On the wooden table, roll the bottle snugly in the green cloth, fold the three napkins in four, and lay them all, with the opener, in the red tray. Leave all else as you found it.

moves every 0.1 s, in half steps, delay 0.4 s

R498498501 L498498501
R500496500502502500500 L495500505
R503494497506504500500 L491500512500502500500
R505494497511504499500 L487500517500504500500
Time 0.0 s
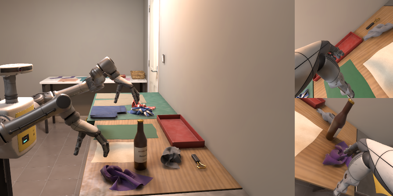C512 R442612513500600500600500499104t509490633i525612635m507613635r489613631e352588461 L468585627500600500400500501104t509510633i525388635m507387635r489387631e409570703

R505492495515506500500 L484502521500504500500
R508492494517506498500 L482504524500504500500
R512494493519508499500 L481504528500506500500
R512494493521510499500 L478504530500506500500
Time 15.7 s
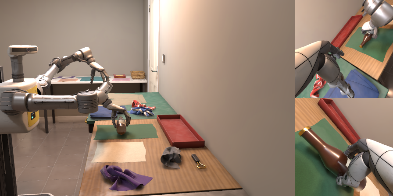C512 R458630658516596475598486510053t513516634i525584635m507585636r489585632e423575580 L410574733500600500406500534104t509510633i525388635m506387635r489387631e317549791

R498502500t498533492
R499502498t498533492
R497502497t498533492
R497502497t498533492
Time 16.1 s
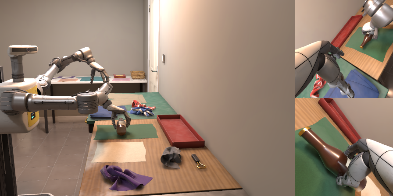C512 R458631658516596475598486510053t513516634i525584635m507585636r489585631e423576580 L410574733500600500406500534104t509510633i525388635m507387635r489387631e317549791

R498502500t498533492
R498502500t498533492
R499502498t498533492r500496500
R499502498t498533492
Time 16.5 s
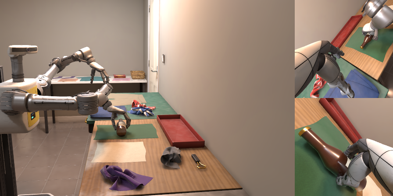C512 R458633658516596475598486510053t513516634i525584635m507585636r489585631e423576580 L410574733500600500406500534104t509510633i525388635m507387635r489387631e317549791

R499496498t498533492
Rt498533492
Rt498533492
Rt498533492
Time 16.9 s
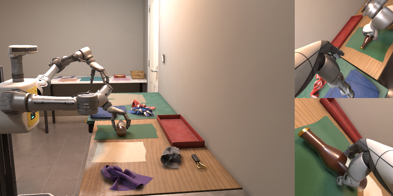C512 R458634658516596475598486511053t513516634i525584635m507585636r489586631e423577580 L410573733500600500406500534104t509510633i525388635m507387635r489387631e317549791

Rt498533492
Rt498533492
Rt498531493i498483497m500490498
R499498498t499515498i499492499m500495499r500498500
Rt500499500i501500500m499500500r500501500
Ri500501500m500501500
Ri500501500m500501500r500501500
Rt500501500i500501500m500501500r500501500
Rt500499500i500502500m500502500r500502500
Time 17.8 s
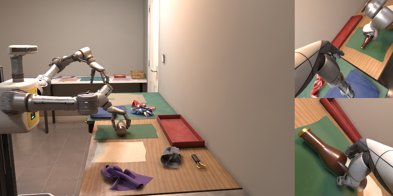C512 R458634658516596475598486511053t513515634i525584635m507585636r489586632e423577580 L410574733500600500406500534104t509510633i525388635m507387635r489387631e317549791

Rt499495500i500505500m500505500r500505500
Rt499493500i500508500m500508500r500508500
Rt499492500i500509500m500509500r500510500
Rt499492500i499510500m500510500r500510500
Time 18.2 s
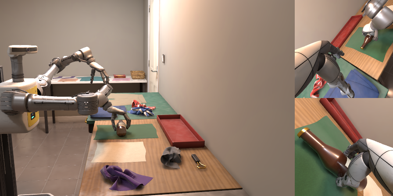C512 R458634658516596475598486511057t512513634i525586636m507587636r489587632e423577580 L410574733500600500406500534104t509510633i525388635m507387635r489387631e317549791

Rt499494500i499508500m500508500r500508500
Rm500504500r500504500
Rr500501500
hold
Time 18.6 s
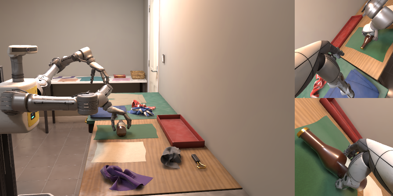C512 R458634658516596475598486510072t511506634i525594636m507595636r489596632e423577580 L410574732500600500406500534104t509510633i525388635m507387635r489387631e317549791

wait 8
R499490498
R499476498
R499468498
R498466500
R498466500
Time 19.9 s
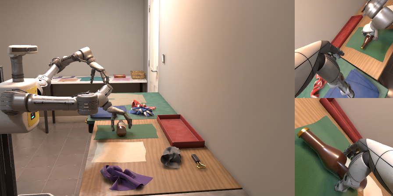C512 R458634658516596475598486510086t510500634i525602636m507602636r489603632e423577580 L410574733500600500406500534104t509510633i525388635m507387635r489387631e317549791

R499466498
R499466498
R499466498
R499474498
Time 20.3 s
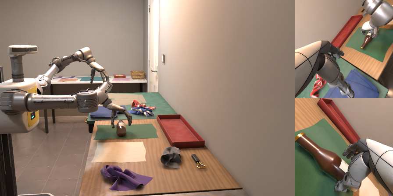C512 R458628658516596476598486510086t510500634i525602636m507602636r489603632e423573580 L410574732500600500406500534104t509510633i525388635m507387635r489387631e317549791

hold
hold
hold
hold
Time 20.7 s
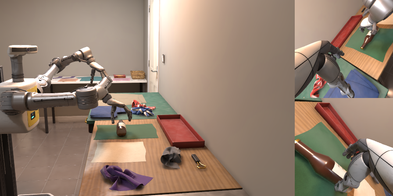C512 R458621658516596476598486511086t510500634i525602636m507602636r489603632e423569580 L410574733500600500406500534104t509510633i525388635m507387635r489387631e317549791

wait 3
R494498492502498500500i500499500m500499500r500499500 L505508487t500498501i500502501m500502500r500502500
R491498487503496503500t501504500i500496500m500495500r500496500 L513520474t501495501i500505501m500506500r500506500
R488498483505496503500t501507500i500492500m500492500r500492500 L519530464t501492500i500508500m500509500r500509500
R486498482507494504500t502510500i500490500m500490500r500490500 L523536456t502491500i500508499m500510500r500510500
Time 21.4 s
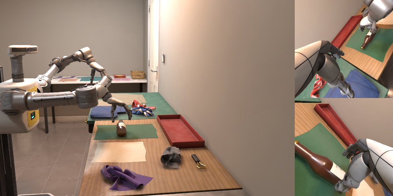C512 R458620658516596475598486510086t510500634i525602636m507602636r489603632e423568580 L410574732500600500406500534104t509510633i525388635m507387635r489387631e317549791

R482498481507492506500t502510500i500490500m500489500r500489500 L527544451500498500500t502490500m500510500r500510500
R479498478507492506500t502510500i500490500m500489500r500490500 L528548445t502490500i500506499m500510500r500510500
R479498476507494506500t502510500i500489500m500489500r500490500e497516464 L526552445500498498500t502490500i500508500m500510500r500510500
R479498478509494506500t501509500i500495500m500495500r500495500 L524552444500496498500t502489500i500510500m500511500r500510500
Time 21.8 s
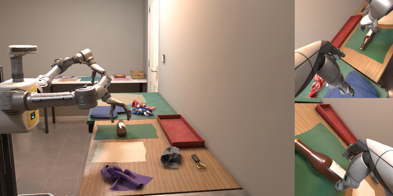C512 R456620656515596478598487512078t511504634i524597636m507597636r489598632e423568576 L413578728500600500406500534094t510504634i525395637m506393635r489393631e323552791

R477498478509492506500t500502500i500496500m500496500r500495500 L524552446t502489500i500510500m500511500r500511500
R477498478507492506500t500503500i500498500 L521552448500498500500t502490500i500510500m500511500r500511500
R476498480507494506500t500504499i500495499m500497499 L519550449500496500500t500498500i500506500m500505500r500505500
R476498480505494505500t500501500i500499500m500499500 L516548452500496498500t500498500i500505500m500503500r500503500
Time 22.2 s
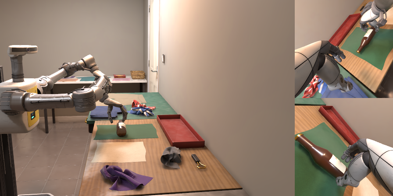C512 R452620652513598484598490517051t513517634i524584636m507583636r489585632e422570568 L419589717500600500406500533070t512491634i525404635m506407635r489406631e338559790

R476498480505494505500t500501500 L513548456500496498500t500498500i500505500
R476498482505494505500t500499500m500501500 L511548457500496500500t500499500i500501500
R478498482505496505500 L510548461500496500500t501489498i500505499m500504499
R477500484505496505500 L507546465500496498500t500498500i500501500m500501500
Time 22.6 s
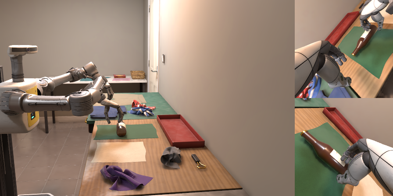C512 R447620648509599490597493522041t514522634i524579635m506579635r489580632e420572559 L424600706500600500405500530046t514480634i525416635m506420635r489419631e352569787

R477500484505496503500 L502544468500496498500t500494500i500504500m500502500
R475504485503496503500 L500544467500494500500t499504501i500499501m500498501
R475514485503496505500 L497544470500494500500
R477522486503496505500 L497542472500494500500
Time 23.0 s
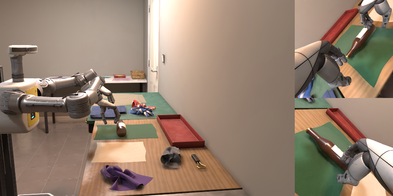C512 R442620644506600494596496526041t514522634i524579636m507579635r489580632e419573553 L427611697500600500404500527040t514477634i525420635m506421635r489420631e362578782

R476530488503496503500 L494542474500494500500e522532479
R474536487501496502500 L490540475500494500500
R476536488501498502500 L487536478500494500500
R480534491501498502500 L488532483500492498500
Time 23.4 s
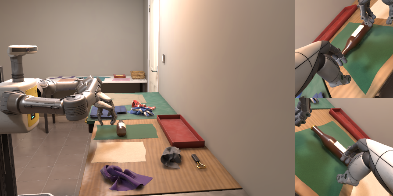C512 R437622641504600497596497529041t514522634i524579636m507579635r489580632e417574548 L427621690500600500403500523039t514476634i525422636m506421636r489420631e369587777

R483532494501498502500 L489526485500494498500
R485528492 L488522489500496500500
R487522495 L490516491500496500500
R488516497500498500500 L491512496
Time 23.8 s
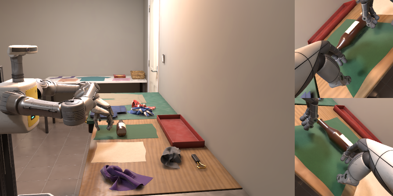C512 R432629639502600499595499531041t514522634i524579636m507579635r489580632e415579544 L426630685500600500402500519040t514477634i525421636m506421636r489420631e372594773

R492508498 L495506497500498500500
L497502497
hold
hold
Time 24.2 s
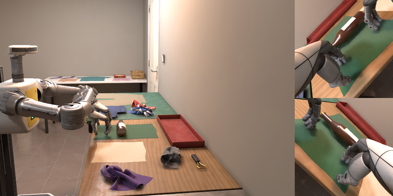C512 R429636638501600500595500532041t514522634i524579636m507579635r489580632e414583543 L424636682500600500401500514040t514477634i525421636m506421636r489420631e374599771

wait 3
R500498502
hold
R498498500
hold
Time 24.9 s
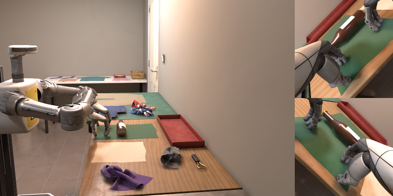C512 R428637638500600500594500533041t514522634i524579636m507579635r489580632e414583542 L423637682500600500401500514040t514477634i525421636m506421636r489420631e374600770

L498498500
R498500500
L498502500
R498502500 L498504500
R498504500 L498504500
L498502500
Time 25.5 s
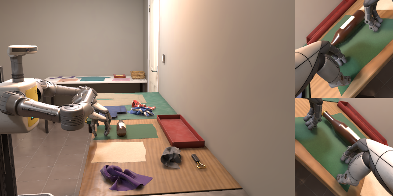C512 R428637638500600500594500533041t514522634i524579636m507579635r489580632e414583542 L423637682500600500401500514040t514477634i525421636m506421636r489420631e374600770

L498502500
L498504500
hold
Lm500500499
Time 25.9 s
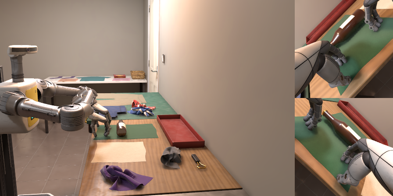C512 R428638638500600500594500533041t514522634i524579636m507579635r489580632e414584543 L423638682500600500401500514040t514477634i525421636m506421636r489420631e373601771

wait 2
R498500500t500503500i500496500m500497500r500496500 Lt501496500i500504500m500503501r500504500
Rt501504501i500494500m500495500r500494500 Lt501495500i500506500m500504501r500505500
R498502500m500495500r500494500 Lm500504500r500505500
Rt501504500i500493499m500495500r500494500 Lt501496500i500506500m500505500r500505500
Rt501506500i500493500m500495500r500494500 Lt501496500i500507500m500505500r500505500
Ri500494500m500495500r500494500 L498502500i500507499m500505500r500505500
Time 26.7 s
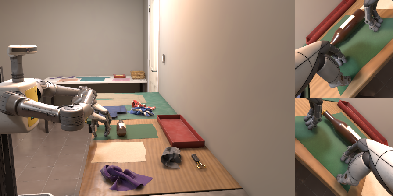C512 R428638638501600500594500533040t514522634i524579636m506579635r489579632e414584543 L423638682501600500401501514039t514477634i525422636m506422635r489421631e373601771

Rt501505500i500495500m500495500r500494500 Lt501496500i500508499m500505500r500505500
Rt501506500i500493500m500495500r500494500 Lt501496500i500508499m500505500r500505500
Rt501506500i500493500m500495500r500494500 L496504499t501496500i500502499m500505500r500505500
R498502500t501506500i500492499m500495500r500494499 Lt501496500m500505500r500505500
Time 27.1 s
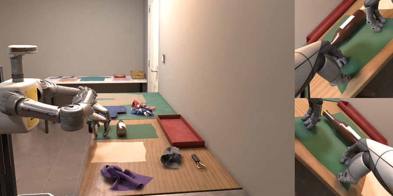C512 R428638638500600500594500533029t515527634i525571636m506572635r489570632e414584542 L423638682501600500401501514028t515472634i525427636m506428635r489428631e373601771

Rt501506500i500491499m500495500r500494499 Lt501496500m500505500r500505500
Rt501506500i500491499m500495500r500494500 L498502500t501496500m500506500r500505500
Rt501506500i500492499m500495500 Lt501495500i500499500m500506499r500505500
Rt501506500i499492499m500495500r500495500 Lt501495500m500506499r500505500
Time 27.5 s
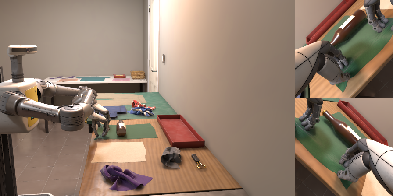C512 R428638638501600500594499533017t516533635i525566637m506565635r489563632e414584543 L423638682501600500401501514018t516468634i525432636m506434635r489434631e373601770

Rt501506500i499492499m500495500r500496500 Lt501495500m500506500r500505500
R498504500t501507499m500494499 Lt501495500i500499500m500504500r500505500
Rt501505499i499496499m500498499 Lt501495500m500505500r500505500
Rt502517494i497490496m500494497 L500504500t501495500
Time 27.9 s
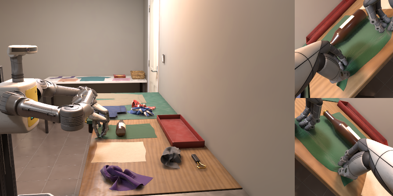C512 R428638638501600500594499533003t517539635i526558636m506559636r489556632e414584543 L423638682500600500401500514012t516463634i525431635m506440636r489441631e374601770

R498504500t504529488i495484493m499491495 Lt501494500i500499501
Rt505536483i494479490m499488494 Lt502487496i499505499m500505498r500495500
Rt504535483 L498504500t503474489i498513496m499509495r500496500
Rt504535484 Lt504465483i498518494m499513493r500498500
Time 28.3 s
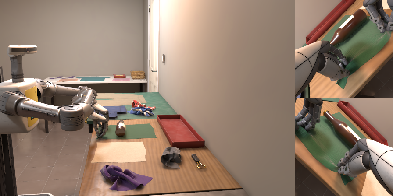C512 R428637638501600500594499533000t517541636i526555636m507556636r489552632e414584543 L423638682500600500401500514006t517459635i525430635m506445636r489447632e374601770

Rt504535484 L498502500t504467484m499513494
Rt504534484 Lt504468485
R499504498t504534484 L498504500t504469485
Rt504534484 Lt504469485
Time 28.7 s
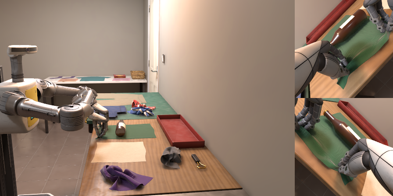C512 R428638638501600500594500533000t517543635i525556636m508556636r489552632e414584543 L423638682500600500401500514001t517457635i524435634m507446636r489445632e374601770

Rt504534484 Lt504469485
Rt504534484 Lt504469485
Rt504534484 Lt504469485
Rt504534484 Lt504469485
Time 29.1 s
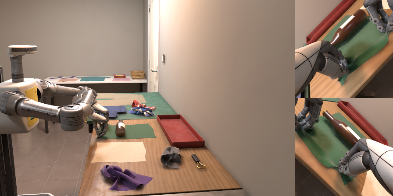C512 R428638638501600500594499533000t517543635i525556636m508556636r489552632e414584543 L423638682501600500401501514000t518455634i525438633m509446636r489446632e374601770

Rt504534484 Lt504469485
Rt504534484 Lt504469485
Rt504534484 Lt504469485
Rt504534484 Lt504469485
Rt504534484 Lt504469485
Rt504534484 Lt504469485
Rt504534484 Lt504469485
Rt504534484 Lt504469485
Rt504534484 Lt504469485
Rt504534484 Lt504469485
Rt504534484 Lt504469485
Rt504534484 Lt504469485
Rt504534484 Lt504469485
R500500500500500502500t504534484 L500500500t504469485
R502492500t504534484 L500492502500500502500t504469485
R506482500500500502500t504534484 L501480502501500504500t504469485
R508470500500500502500t504534484 L503468503t504468485
R510466502499500504500t504534484 L508464502501500504500t504469485
R514466503499502506500t504534484 L512464503t504469485
R518466502497500505500t504534484 L516466504501500504500t504468485
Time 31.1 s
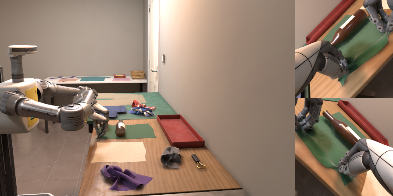C512 R429637638499600500594501533000t517543635i525556636m508556636r489552632e414584543 L424637682500600500401500514000t518455634i525438633m509445636r489446632e374601770

R520466503497500505500t504534484 L516466504500500506500t504468485
R522466503499500506500t504534484 L518466502500500506500t504469484
R522468501499500506500t504534484 L522466503500500506500t504468484r500501500
R526470502499500506500t504534484 L526468502500500506500t504468484
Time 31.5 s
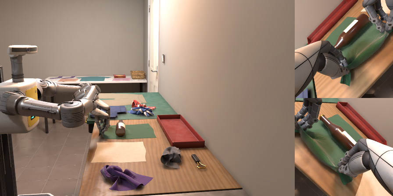C512 R431630639496600499595504532000t517543635i525556636m508556636r489552632e415579543 L425630683497600501401497514000t518455634i525438633m509445637r489446632e376595770

R528474503499500506500t504534484 L528474503500500506500t504469484
R530478503497500505500t504534484 L530478505500500506500t504469484
R532482504496500507500t504534484 L532482504502500507500t504469485
R532486504498500508500t504534484 L532486504502500507500t504469485
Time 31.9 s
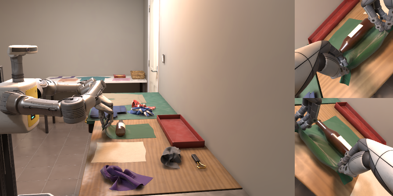C512 R436623639492600497594509532000t517543635i525556636m508556636r489552632e415575545 L430623683492600501401492514000t518455634i525438633m509445637r489446632e379588769

R530492503499500506500t504534484 L530490503500500506500t504469485
R524494502499500504500t504534484 L524492504500500506500t504469485
R518496502497500503500t504534484 L518496502t504469485
R512496501t504534484 L512496501t504469485
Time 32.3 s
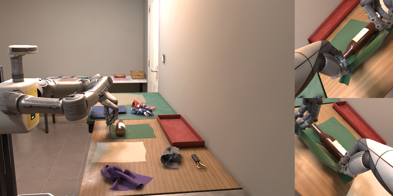C512 R443619640486599495593515532000t517543635i526556636m508556636r489552632e417573548 L437618684486599502402486513000t518455634i525438633m509445637r489447632e382584766

Rt504534484 L504498501500500500500t504469485
Rt504534484 Lt504469485
Rt504534484 L498498501t504469485
Rt504534484 Lt504469485
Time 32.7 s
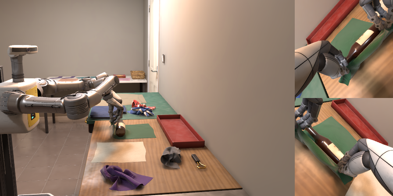C512 R449617641482598494593519532000t517543635i526556636m508556636r489552632e418572550 L442617685481598503403481514000t518455634i525438633m509445637r489447632e385583763

Rt504534484 Lt504469485
Rt504534484 L498498500t504469485
Rt504534484 Lt504469485
Rt504534484 Lt504469485
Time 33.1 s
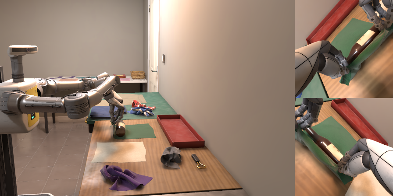C512 R450617641482598494593519532000t517543635i526556636m508556636r489552632e418572551 L443617685481598503403481514000t518455634i525438633m509445637r489447632e385583763

R504498499500500502500t504534484 L504498501501500502500t504469485
R514498501499500504500t504534484 L512498503501500504500t504469485
R522500503499500506500t504534484 L520500503501500504500t504469485
R524502504499500506500t504534484 L524502504500500506500t504469485
R524502504499500506500t504534484 L523502506500500506500t504469485
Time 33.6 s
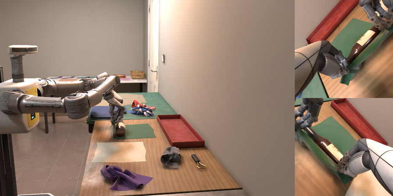C512 R450617641482598494593519532000t517543635i526556636m508556636r489552632e418572551 L443617685481598503403481514000t518455634i525438633m509445637r489447632e385583763

R524500504499500506500t504534484 L524500504500500506500t504469485
R524502504496500507500t504534484 L524500504502500507500t504469485e515490483
R524504502496500507500t504534484 L524504504502500507500t504469485
R524506502499500506500t504534484 L524506504500500506500t504469485
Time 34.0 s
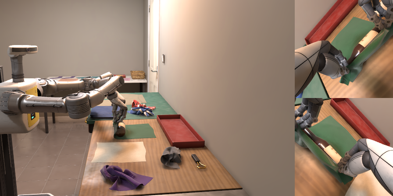C512 R454617642478597493592524532000t517543635i526556636m508556636r489552632e419572554 L447617686477597503404476513000t518455634i525438633m509445637r489447632e387582761

R522508503499500506500t504534484 L522508503500500508500t504469485
R522510501496500507500t504534484 L520510503502500509500t504469485
R520512501496498507500t504534484 L520512503502500507500t504469485
R518512502499498506500t504534484 L518510502501500504500t504469485
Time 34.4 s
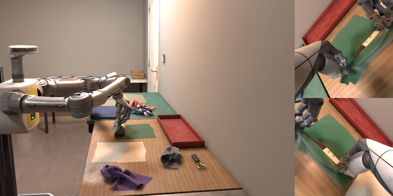C512 R460618642472595491590530531000t517543635i526556636m508556636r489552632e420573558 L453618687471596504405471513000t518454634i525438633m509445637r489447632e390580758

R516510502499500506500t504534484 L514510501501500504500t504469485
R514510501497500505500t504534484 L512508501501500504500t504469485
R512510501497500503500t504534484 L512508503501500504500t504469485
R508510500499500504500t504534484 L510508502501500504500t504469485
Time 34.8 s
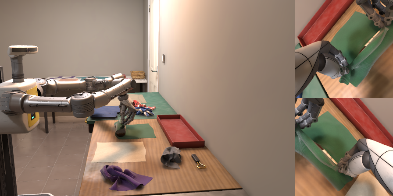C512 R465621643466593489588536531000t517543635i526556636m508556636r489552632e421574563 L458621687465593505407464513000t518454634i525438633m509445637r489447632e393581753

R506508500t504534484 L506508501501500504500t504469485
R506506500500500502500t504534484 L506506501t504469485
R504504499498500501500t504534484 L504504501500500502500t504469485
R502502500t504534484 L502502500t504469485
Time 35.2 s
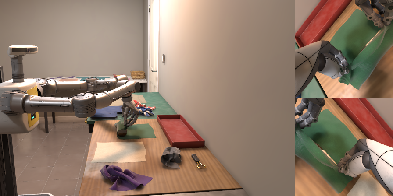C512 R468623644462592487586540530000t517543635i526556636m508556636r489552632e422575567 L461623688461592505409460513000t518454634i525438633m509445637r489447632e395581750

Rt504534484 Lt504469485
R499498498500500500500t504534484 Lt504469485
R497498497t504534484 Lt504469485
Rt504534484 Lt504469485
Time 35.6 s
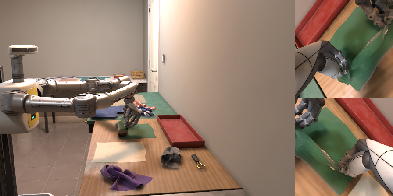C512 R470625644460591487586542530000t517543635i526556636m508556636r489552632e422576569 L463625688458591506410458513000t518454634i525438633m509445637r489447632e396582748

Rt504534484 Lt504469485
Rt504534484 Lt504469485
R498500500t504534484 Lt504469485
R502502500t504534484 L502502500502500500500t504469485
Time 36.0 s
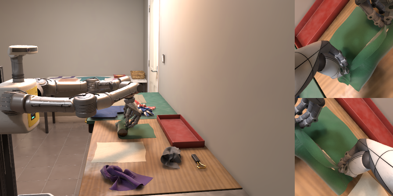C512 R470625644460590486585543530000t517543635i526556636m508556636r489552632e422576570 L463625688458591506410458513000t518454634i525438633m509445637r489447632e396582748

R504504499500500502500t504534484 L504504501501500502500t504469485
R504506499t504534484 L506506500t504469485
R504508499500500502500t504534484 L506506501t504469485
R504508499498500501500t504534484 L504504501501500502500t504469485
R502508499498500501500t504534484 L504504501t504469485
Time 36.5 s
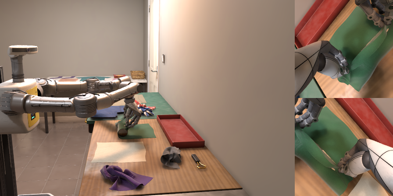C512 R470625644460590486585543530000t517543635i526556636m508556636r489552632e423576570 L463625688458591506410458513000t518454634i525438633m509445637r489447632e396582748

R504510499t504534484 L506504501t504469485
R502510499500500502500t504534484 L504506501502500500500t504469485
Rt504534484 Lt504469485
Rt504534484 L500500500500500500500t504469485
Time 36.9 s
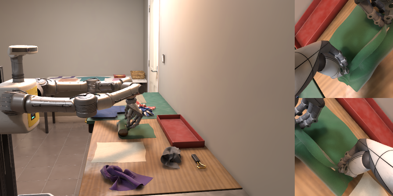C512 R472626644458590486585545529000t517543635i526556636m508556636r489552632e423577572 L465627688456590506411456512000t518454634i525438633m509445637r489447632e397582746

Rt504534484 Lt504469485
Rt504534484 Lt504469485
Rt504534484 Lt504469485
R498498500500500500500t504534484 Lt504469485
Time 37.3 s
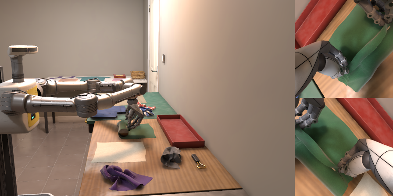C512 R473627644456589486584546529000t517543635i526556636m508556637r489552632e423577574 L466628688455589507412455512000t518454634i525438633m509445637r489447632e398583745

Rt504534484 Lt504469485
Rt504534484 Lt504469485
Rt504534484 Lt504469485
Rt504534484 Lt504469485
R498498500t504534484 Lt504469485
